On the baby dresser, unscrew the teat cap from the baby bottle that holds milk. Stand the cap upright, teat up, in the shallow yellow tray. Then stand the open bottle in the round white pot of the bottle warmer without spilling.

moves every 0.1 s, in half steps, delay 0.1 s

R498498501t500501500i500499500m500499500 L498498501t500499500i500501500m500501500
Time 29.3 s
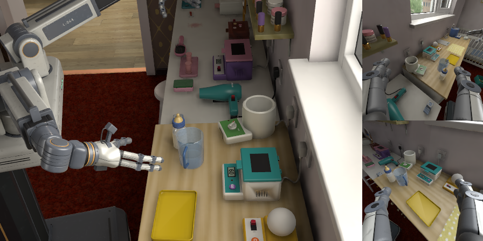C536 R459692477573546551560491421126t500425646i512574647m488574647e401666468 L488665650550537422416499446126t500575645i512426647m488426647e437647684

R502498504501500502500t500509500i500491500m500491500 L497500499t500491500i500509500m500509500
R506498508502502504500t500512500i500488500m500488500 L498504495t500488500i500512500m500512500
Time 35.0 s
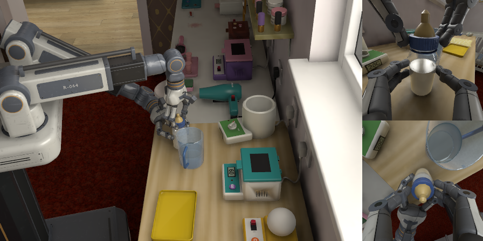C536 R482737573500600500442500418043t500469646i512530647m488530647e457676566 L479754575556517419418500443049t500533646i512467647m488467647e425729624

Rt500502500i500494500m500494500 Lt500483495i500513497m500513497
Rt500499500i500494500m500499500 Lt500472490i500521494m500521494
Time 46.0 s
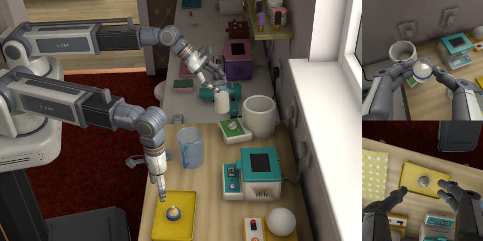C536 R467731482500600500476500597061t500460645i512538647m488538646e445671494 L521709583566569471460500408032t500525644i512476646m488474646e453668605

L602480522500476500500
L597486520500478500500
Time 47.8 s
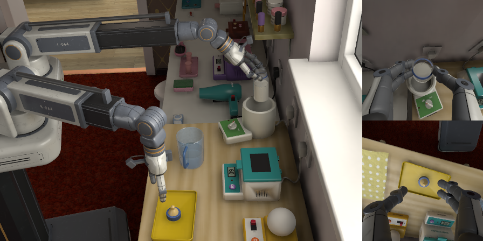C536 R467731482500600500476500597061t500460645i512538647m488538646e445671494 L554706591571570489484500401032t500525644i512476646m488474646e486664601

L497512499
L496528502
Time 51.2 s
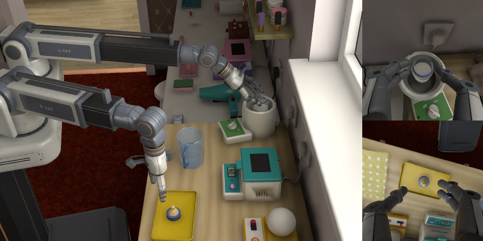C536 R467731482500600500476500597061t500460645i512538647m488538646e445671494 L554730591571570489484500401059t500539645i512463647m488462647e486685601

L494450501t500503500i500497500
L474438505
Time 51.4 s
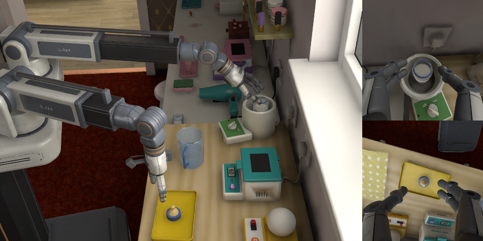C536 R467731482500600500476500597061t500460645i512538647m488538646e445671494 L554726591571570489484500401063t500541646i512461647m488461647e485681601

L451432509m500499500
L435436512
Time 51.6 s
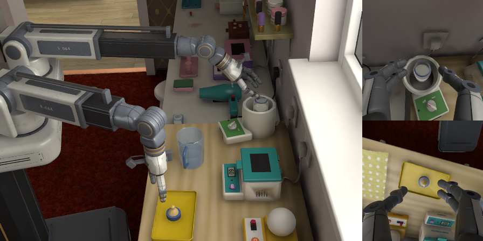C536 R467731482500600500476500597061t500460645i512538647m488538646e445671494 L549719592571570489484500401064t500541645i512460647m488460647e481675602

L429442513
L435454512
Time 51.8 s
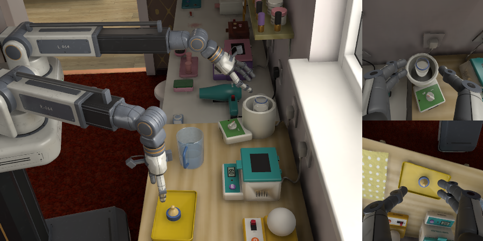C536 R467731482500600500476500597061t500460645i512538647m488538646e445671494 L542713593571569489484500401064t500541645i512460647m488460647e474670603

L449462508
L466476507500498500500
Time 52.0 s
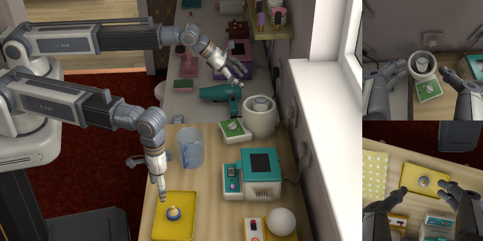C536 R467731482500600500476500597061t500460645i512538647m488538646e445671494 L537709593571569489484500401064t500541645i512460647m488460647e468667604

L477484504
L488492503
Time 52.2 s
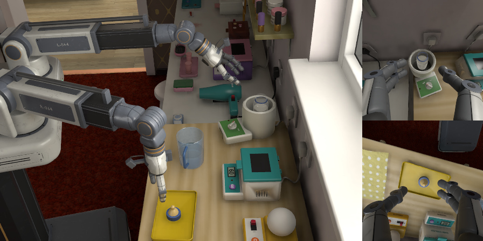C536 R467731482500600500476500597061t500460645i512538647m488538646e445671494 L534708594571569489485500401064t500541645i512460647m488460647e466666604

hold
hold
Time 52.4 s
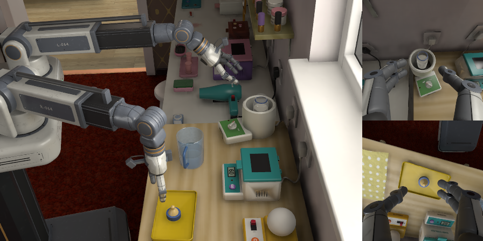C536 R467731482500600500476500597061t500460645i512538647m488538646e445671494 L534708594571569489485500401064t500541645i512460647m488460647e465666604

hold
hold
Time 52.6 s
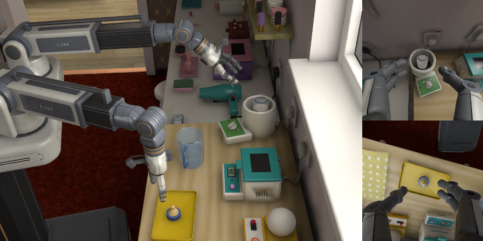C536 R467731482500600500476500597061t500460645i512538647m488538646e445671494 L534708594571569489485500401064t500541645i512460647m488460647e466666604

hold
hold
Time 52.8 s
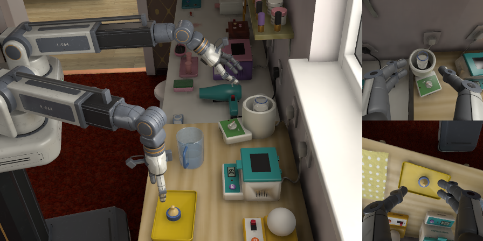C536 R467731482500600500476500597061t500460645i512538647m488538646e445671494 L534708594571569489485500401064t500541645i512460647m488460647e466666604

L498496501
hold
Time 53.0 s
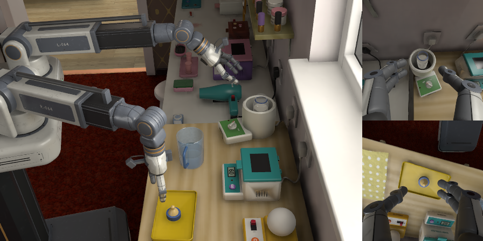C536 R467731482500600500476500597061t500460645i512538647m488538646e445671494 L534708594571569489485500401064t500541645i512460647m488460647e466666604

done
